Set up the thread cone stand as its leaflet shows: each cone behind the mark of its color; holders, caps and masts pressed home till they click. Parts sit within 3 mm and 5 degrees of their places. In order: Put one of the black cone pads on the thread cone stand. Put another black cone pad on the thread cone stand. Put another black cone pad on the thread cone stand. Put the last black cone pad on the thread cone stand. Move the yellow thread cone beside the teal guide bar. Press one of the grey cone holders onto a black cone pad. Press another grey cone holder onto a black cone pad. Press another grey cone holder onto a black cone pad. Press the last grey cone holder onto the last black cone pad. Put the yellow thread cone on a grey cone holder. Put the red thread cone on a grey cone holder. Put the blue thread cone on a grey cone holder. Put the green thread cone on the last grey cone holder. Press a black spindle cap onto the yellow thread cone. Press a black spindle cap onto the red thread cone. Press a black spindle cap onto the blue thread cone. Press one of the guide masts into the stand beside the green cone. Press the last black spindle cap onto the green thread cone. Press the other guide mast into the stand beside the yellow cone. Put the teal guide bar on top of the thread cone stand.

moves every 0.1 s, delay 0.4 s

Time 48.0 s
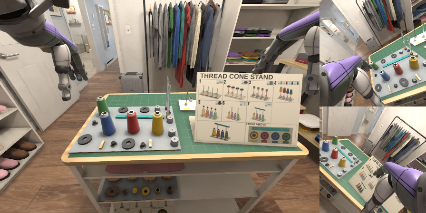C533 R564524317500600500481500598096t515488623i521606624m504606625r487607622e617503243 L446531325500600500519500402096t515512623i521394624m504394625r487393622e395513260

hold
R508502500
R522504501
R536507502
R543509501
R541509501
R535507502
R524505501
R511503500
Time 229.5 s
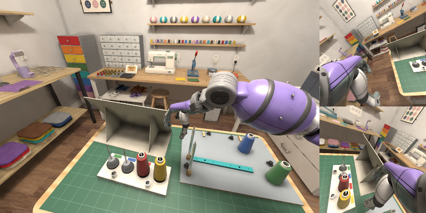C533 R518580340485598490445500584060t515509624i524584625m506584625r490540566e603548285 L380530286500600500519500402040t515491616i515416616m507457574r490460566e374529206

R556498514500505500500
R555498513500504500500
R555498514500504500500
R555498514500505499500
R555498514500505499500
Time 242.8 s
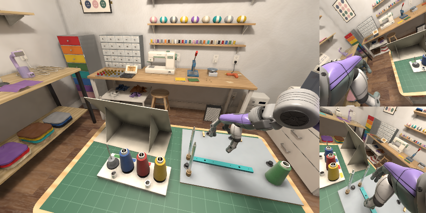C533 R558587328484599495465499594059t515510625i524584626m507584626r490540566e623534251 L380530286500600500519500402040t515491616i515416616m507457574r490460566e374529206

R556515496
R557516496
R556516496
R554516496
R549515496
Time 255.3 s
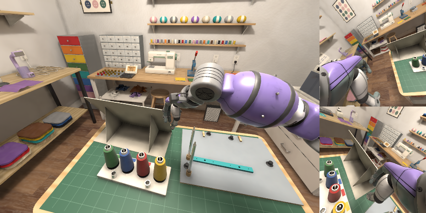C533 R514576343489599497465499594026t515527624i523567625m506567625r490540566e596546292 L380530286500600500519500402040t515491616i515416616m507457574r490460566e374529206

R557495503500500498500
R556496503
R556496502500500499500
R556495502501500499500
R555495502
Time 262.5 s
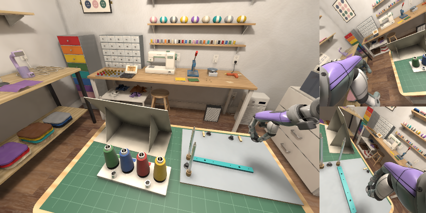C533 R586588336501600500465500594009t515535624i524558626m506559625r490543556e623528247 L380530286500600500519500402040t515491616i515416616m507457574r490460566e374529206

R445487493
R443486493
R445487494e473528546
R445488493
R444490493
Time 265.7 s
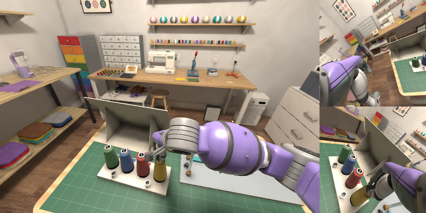C533 R499602325500600501465499594009t514534624i524558625m506558625r490543556e581571293 L380530286500600500519500402040t515491616i515416616m507457574r490460566e374529206

R500501500
R500498500
R500498500
hold
hold
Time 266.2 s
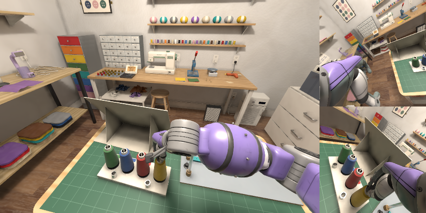C533 R499602325499600501465499594009t514534624i524558625m507558625r490543556e581571293 L380530286500600500519500402040t515491616i515416616m507457574r490460566e374529206

hold
R500498500
R500497500t501509497
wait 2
R500499500t500505499i499497499m500498499
Rt500500501i500501500m499500500
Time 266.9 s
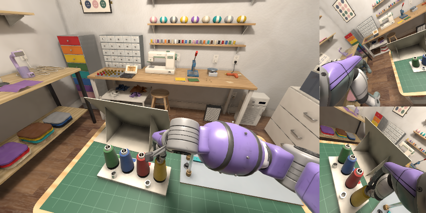C533 R499601325500600501465499594009t514534624i524558625m507559625r490543556e581571293 L380530286500600500519500402040t515491616i515416616m507457574r490460566e374529206

Rt500499500m500501500
R500500500t500499500i500502500m500502500
Rt500498499i500502500m501503500
Rt500497500i500503500m500503500
Rt500495500i500506500m500506500r500499504
Rr500498506
Rt501498500m500503500r500498507
R501498500r500499505
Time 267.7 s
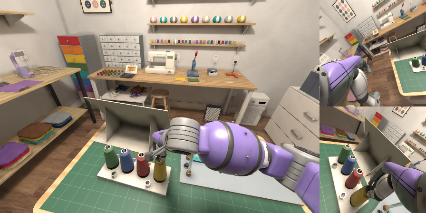C533 R499601325500600501465499594015t514532625i524561626m507562625r490543556e581571293 L380530286500600500519500402040t515491616i515416616m507457574r490460566e374529206

R503486501t501499500i500501500m500501500r500499503e502490505
R507473504r500500502
R516465508500501500500
R525465512500503500500r500500501
R534468518500505500500
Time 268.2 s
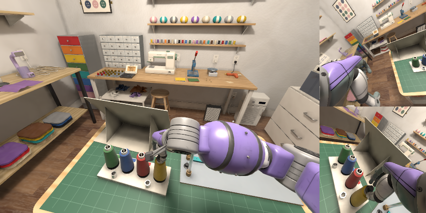C533 R499599325500600501465499594024t515527625i524567626m507567625r490540565e581569293 L380530286500600500519500402040t515491616i515416616m507457574r490460566e374529206

R540473521499505500500
R544479522499505500500
R547482523500506500500
R548486524500507499500e527483482
R548490524500507499500e524484482
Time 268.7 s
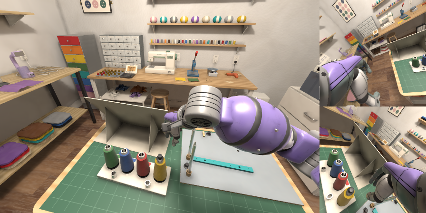C533 R511583331500600501470499595026t515527625i524567626m507568625r490540566e588561294 L380530286500600500519500402040t515491616i515416616m507457574r490460566e374529206

R548491525500508500500
R548493525500508500500
R548493525501508500500
R547493524501508500500
R549492524500508500500
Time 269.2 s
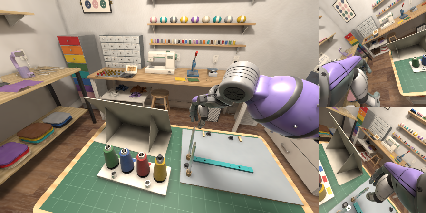C533 R539575345500600500482500598026t515527625i524567626m507568625r490540566e604551283 L380530286500600500519500402040t515491616i515416616m507457574r490460566e374529206

R548493523500508500500
R548494525500509499500
R548497525500509499500
R547503524501508500500
R546511523501508500500e501498499
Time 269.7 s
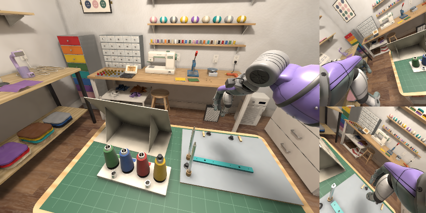C533 R564571358499600500497500600026t515527625i524567626m507568625r490540566e609548277 L380530286500600500519500402040t515491616i515416616m507457574r490460566e374529206

R544521522500508499500
R539528520500508499500
R533538517501508499500
R527544514501507499500
R521550511500507499500
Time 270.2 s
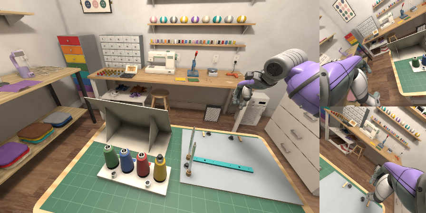C533 R587573369499600500511500599026t515527625i524567626m507568625r490540566e609547277 L380530286500600500519500402040t515491616i515416616m507457574r490460566e374529206

R515552508500507500500
R510553506501506500500
R507554504501506500500
R504549503501505499500e492515503
R502544502500504499500
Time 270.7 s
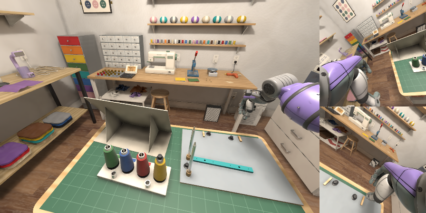C533 R602595377500600499524501597026t515527625i524567626m507568625r490540566e607552279 L380530286500600500519500402040t515491616i515416616m507457574r490460566e374529206

R501532501
R500524500500501500500
R500513500
hold
hold
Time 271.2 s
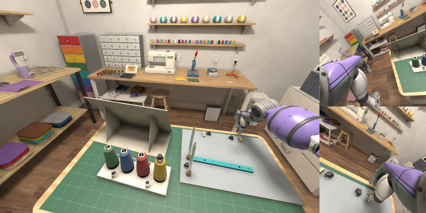C533 R605621379500600499533501595026t515527625i524567626m507568625r490540566e601562281 L380530286500600500519500402040t515491616i515416616m507457574r490460566e374529206

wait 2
R495505501
R490511503
R489516503
R492516503t500504500i500497500m499497500
R496515501t500506500i500494500m499495500
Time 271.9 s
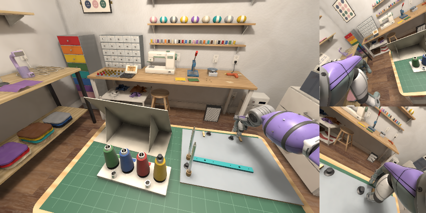C533 R605625379500600500533500594026t515527625i524567626m507568625r490540566e600563282 L380530286500600500519500402040t515491616i515416616m507457574r490460566e374529206

R498512500t500506500m500495500
R500506500t500505500i500494500m500495500
Rt500505500i500494500m500495500
Rt500505500i500494500m500494500
R500501500t500500499i499499499m500494499
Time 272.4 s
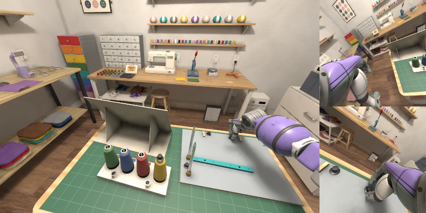C533 R601632380500600499533501594018t515531625i524563626m506564626r490540566e596567284 L380530286500600500519500402040t515491616i515416616m507457574r490460566e374529206

Rt500506498i499497499m500498499
Rt501511496i499495498m500498498r500500497
Rt501510498i499496499m500499499
Rm500498499r500500497
Rt501508498r500500497
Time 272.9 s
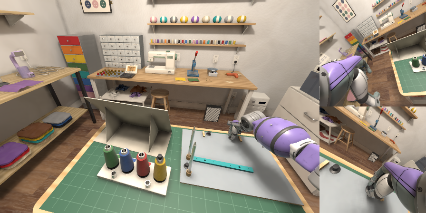C533 R601633380500600500533500594011t515532625i524558626m506558626r490540566e596567284 L380530286500600500519500402040t515491616i515416616m507457574r490460566e374529206

hold
R500499500r500500497
R497490501m500497498r500501498
R494477502r500501498
R490464502i499495498
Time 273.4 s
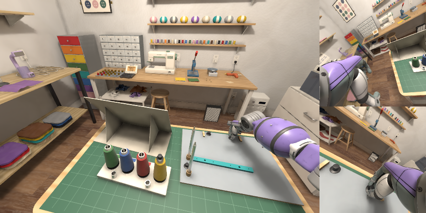C533 R601633380500600500533500594009t515534625i524558626m506559626r490540561e596567284 L380530286500600500519500402040t515491616i515416616m507457574r490460566e374529206

R486455502r500501499
R481451500t501509497r500501499
R476449498t501510497m500496499r500501498e508482501
R472450495
R468453493
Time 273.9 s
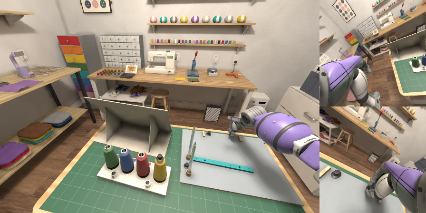C533 R598622381500600500533500594009t515534625i524558626m506559625r490541558e599563283 L380530286500600500519500402040t515491616i515416616m507457574r490460566e374529206

R464458490r500501499
R459462487
R455467484
R453472481
R452479479e490497510
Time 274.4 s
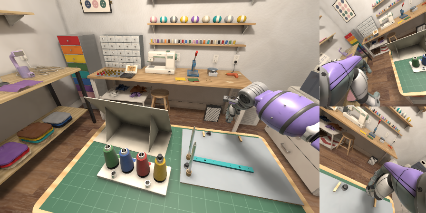C533 R586599379500600500533500594009t515535624i524559626m507559626r490542556e601556284 L380529286500600500519500402040t515491616i515416616m507457574r490460566e374529206

R449483478e487498512
R448487476e483501514
R449491476e480503515
R449492476e477503516
R449492475e473503518
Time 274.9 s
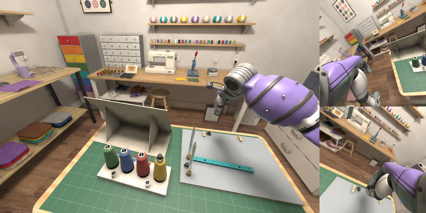C533 R560581369500600500533499594009t515535624i524559626m507559626r490543556e597554289 L380530286500600500519500402040t515491616i515416616m507457574r490460566e374529206

R447491474e472498519
R449491475e473487519
R449491476e471477520
R450492475e470474519
R450495475e468473517
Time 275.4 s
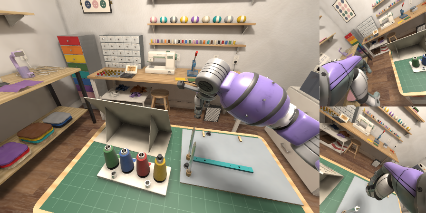C533 R533576355500600500533500594009t515535624i524558626m507559626r490543556e584555298 L380530286500600500519500402040t515491616i515416616m507457574r490460566e374529206

R449498475m499495498e464473515
R450505475e462475512
R451511476e460476510
R457520479e463480506
R466528483e469485503
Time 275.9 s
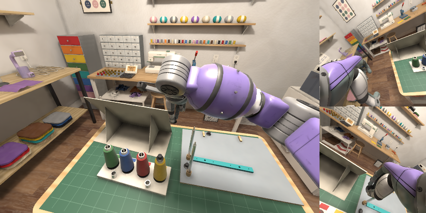C533 R506573342500600500533500594009t515535624i524558626m507559626r490543556e568542307 L380530286500600500519500402040t515491616i515416616m507457574r490460566e374529206

R475534488e474489501
R485538492e483497501
R493532496e489503500
R497525498
R499512500
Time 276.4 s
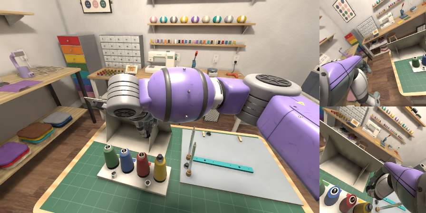C533 R484583331501600500533500594009t515535624i524558626m506559625r490543556e549533311 L380530286500600500519500402040t515491616i515416616m507457574r490460566e374529206

hold
hold
hold
R500500500
hold
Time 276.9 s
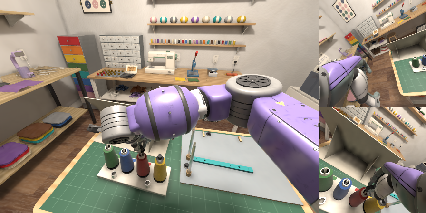C533 R480596330500600500533500594009t515535624i524558626m506559625r490543556e546535311 L380530286500600500519500402040t515491616i515416616m507457574r490460566e374529206

hold
R500503500501500500500
R500507500
R500509500
R500508501
R500508500
R500507500
R500507500
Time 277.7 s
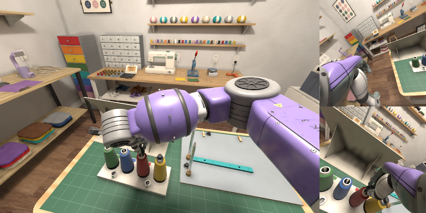C533 R480598330500600501533500594009t515535624i524558626m506559625r490543556e546536311 L380530286500600500519500402040t515491616i515416616m507457574r490460566e374529206

R500507500
R500507500
R501508500
hold
hold
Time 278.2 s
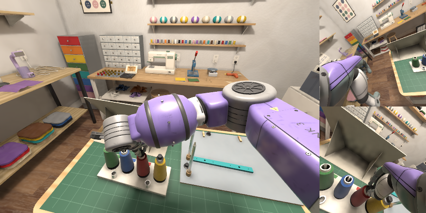C533 R480601330500600501533499594009t515535625i524558625m506559625r490543556e546539311 L380530286500600500519500402040t515491616i515416616m507457574r490460566e374529206

hold
R501502500
R501498500
R501498500
hold
hold
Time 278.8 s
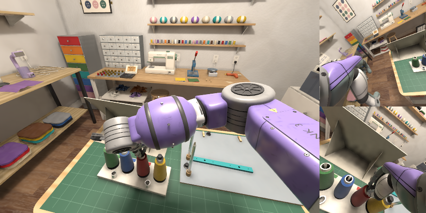C533 R480602330500600501533499594009t515534625i524558625m506558625r490543556e546539311 L380530286500600500519500402040t515491616i515416616m507457574r490460566e374529206

R500498501
R500497501t499510497i500496499m500497498
hold
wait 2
R500499501t500505499i499498500m500499500
R501500501t501500500i500501500m500500501
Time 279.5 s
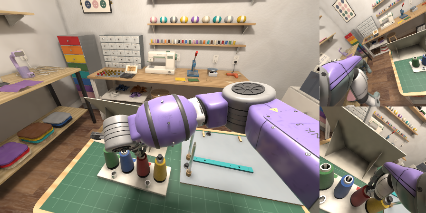C533 R480601330500600500533500594009t515534625i524558625m506558625r490543556e546539311 L380530286500600500519500402040t515491616i515416616m507457574r490460566e374529206

Rt500499500m500501500
R500500500t500499500i500502500m500502500
Rt500499500i500503500m500503500
Rt500498499i500503500m500504500
Rt500495499i500507500m500506500r500498504
Rt500496499r500497506
Rr500497507
R501498500t500499500m500502500r500499505
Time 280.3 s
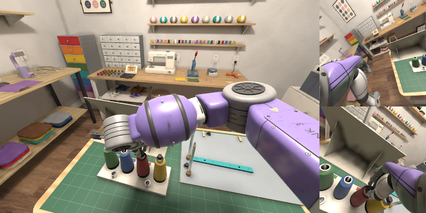C533 R480601330500600501533499594015t515531625i524560626m506561625r490543556e546539311 L380530286500600500519500402040t515491616i515416616m507457574r490460566e374529206

R506487500i499501500r500500504e507489501
R512475502e512482500
R522469506e524481499
R531467512e533480496
R539474518e539486494
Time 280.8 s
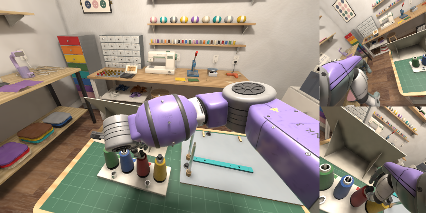C533 R481600330500600500533500594025t515527624i524567626m506567625r490540564e547537311 L380530286500600500519500402040t515491616i515416616m507457574r490460566e374529206

R543478524e542488491
R545488526e542495489
R546489528e541494486
R547494529
R547497529
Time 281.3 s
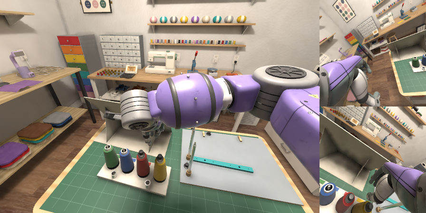C533 R493586335500600501533499594026t515526624i523567626m506567625r490540566e560529309 L380530286500600500519500402040t515491616i515416616m507457574r490460566e374529206

R545499529
R546500530
R545501530e523501486
R545501529e521500486
R546501530e517502488
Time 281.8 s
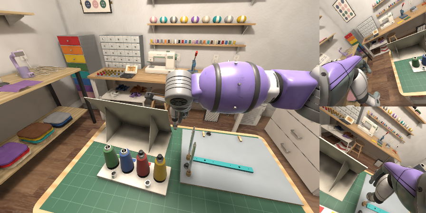C533 R520581351500600500533500594026t515526624i523567626m506567625r490540566e585528300 L380530286500600500519500402040t515491616i515416616m507457574r490460566e374529206

R546504529500501500500e514505490
R545509529e510507493
R545514529e508508494
R541518527e504508497
R538526525e501510499
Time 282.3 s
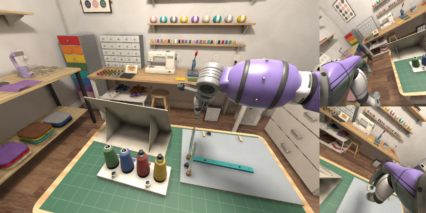C533 R542581365500600500533500594026t515526624i523567626m506567625r490540566e594529294 L380530286500600500519500402040t515491616i515416616m507457574r490460566e374529206

R532535521
R528541519
R522548515
R516550511
R508547506
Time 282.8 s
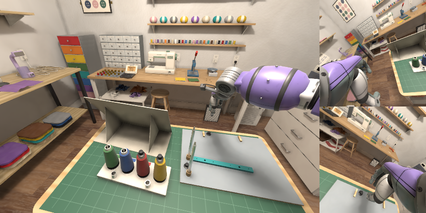C533 R566592381500600499534501594026t515526624i523567626m506567625r490540566e596535293 L380530286500600500519500402040t515491616i515416616m507457574r490460566e374529206

R504542504e489517505
R501534502e490513505
R500524501
R499512500
hold
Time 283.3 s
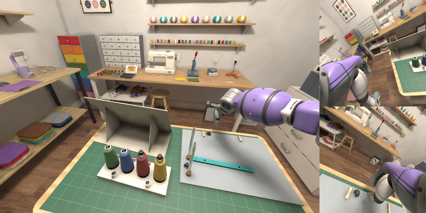C533 R576614387500600499534500594026t515526624i523567626m506567625r490540566e592544295 L380530286500600500519500402040t515491616i515416616m507457574r490460566e374529206

hold
hold
hold
R495506502
R490511504
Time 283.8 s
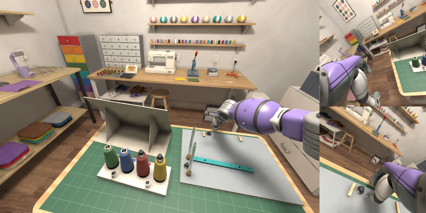C533 R576624387500600500534500594026t515526624i523567626m506567625r490540566e589548297 L380530286500600500519500402040t515491616i515416616m507457574r490460566e374529206

R488516504
R492517503t500503500i500496500m500498500
R496514501t500505500i500494500m500496500
R498511500i500494500m500496500
R500506500t500504500i500494500m500496500
Rt500504500i500494500m500496500
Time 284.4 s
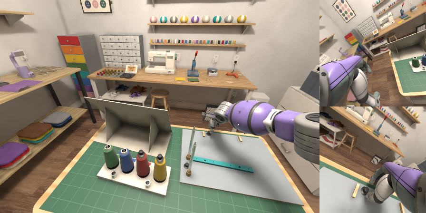C533 R572629388500600500534500594026t515527624i523567626m506567625r490540566e584552299 L380530286500600500519500402040t515491616i515416616m507457574r490460566e374529206

Rt500504500i500494499m500496500
R500501500t500499500i500498499m500495500
Rm500495500
Rm500498500
Rt501507498i500497499m500500499
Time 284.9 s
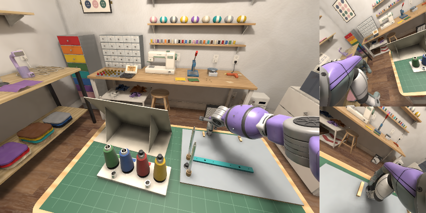C533 R572633389500600500534500594013t515532624i524559626m506561625r490540566e583554299 L380530286500600500519500402040t515491616i515416616m507457574r490460566e374529206

Rt501510498i499496499m500500499r500500497
hold
Rt500506499m500498499r500500497
R500499500m500497499r500500497
R498489501
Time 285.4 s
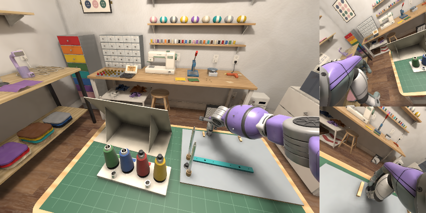C533 R572633389500600500534500594011t515531624i524557625m506558625r490540566e583554299 L380530286500600500519500402040t515491616i515416616m507457574r490460566e374529206

R494477502t501507498r500501497
R490463503
R487455502r500501498e507475501
R484448502i499495498r500501498e506472501
R482447500t501508498m500497498e504474501
